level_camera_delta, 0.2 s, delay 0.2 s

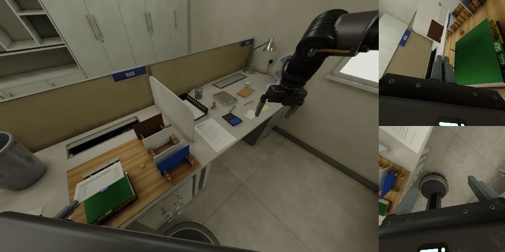R 347 348 400, 0 100 0, 99 0 -12, 110. L -475 606 127, 37 19 91, 22 93 -29, 4. Base. Camera 776, 0 72 69, 100 0 0

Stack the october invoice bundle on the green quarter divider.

R500500500 L517540460522501517496 B500500500
